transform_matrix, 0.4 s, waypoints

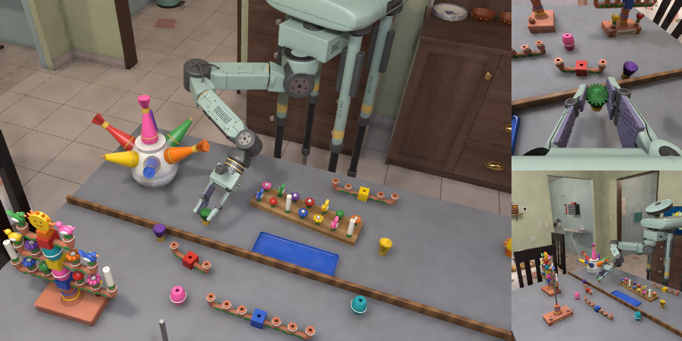R 813 95 90, 82 2 -57, 7 -100 6, 31. Base. Camera 1464 776 1085, -59 -46 -66, -63 78 3
matrix: 0.564 0.067 0.823 0.813 0.091 -0.996 0.019 0.095 0.821 0.065 -0.568 0.090; gripper: 0.031
base: 0.000 0.000 0.000

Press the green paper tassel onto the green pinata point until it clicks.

matrix: 0.588 0.476 0.653 0.736 0.575 -0.815 0.076 0.078 0.569 0.331 -0.753 0.166; gripper: 0.026
